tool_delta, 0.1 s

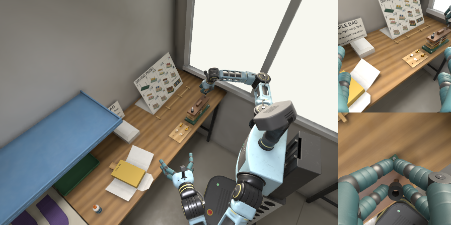R 247 1060 1050, -10 94 32, 96 1 28, 0, tips 19 -8 131, 19 5 130, -19 17 131, -19 -14 131. L 22 828 382, -23 33 92, 97 1 24, 112, tips 19 66 131, 19 -66 131, -19 -66 131, -19 66 131. Base. Camera 1231, -1 78 62, 100 1 0

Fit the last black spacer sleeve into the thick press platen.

R497500507t500502499i500497498m500494499r500505499 L500500500 B500500500
